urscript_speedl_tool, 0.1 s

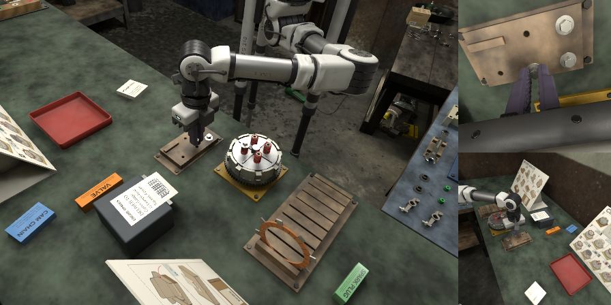R -44 558 549, 0 100 0, 65 0 76, 11. Base. Camera 610, 5 74 67, 100 -7 0

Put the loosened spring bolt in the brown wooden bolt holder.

speedl(in_tool([0.000, 0.000, 0.018, 0.00, 0.00, 0.00]), a=5)
rq_move(255)
set_base([0.000, 0.000, 0.00])
